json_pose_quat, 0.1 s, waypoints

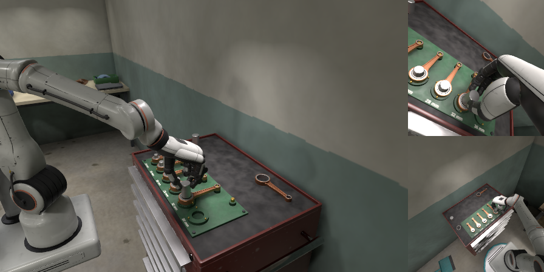R 468 -182 88, 2 2 -100, 100 0 2, 21, tips 22 46 176, 35 88 178, 8 88 177, -15 61 79, -31 59 72. Base. Camera 197 -810 562, 44 80 -41, 87 -48 -1
{"arm": {"position": [0.468, -0.182, 0.088], "rotation": [0.000, 0.707, 0.707, 0.012], "gripper": 0.021, "thumb": [0.022, 0.046, 0.176], "index": [0.035, 0.088, 0.178], "middle": [0.008, 0.088, 0.177], "ring": [-0.015, 0.061, 0.079], "little": [-0.031, 0.059, 0.072]}, "base": [0.000, 0.000, 0.000]}

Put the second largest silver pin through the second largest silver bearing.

{"arm": {"position": [0.467, -0.182, 0.077], "rotation": [-0.004, 0.708, 0.706, 0.006], "gripper": 0.006, "thumb": [0.025, 0.080, 0.162], "index": [0.031, 0.068, 0.170], "middle": [0.008, 0.072, 0.170], "ring": [-0.015, 0.060, 0.080], "little": [-0.030, 0.059, 0.072]}, "base": [0.000, 0.000, -0.001]}
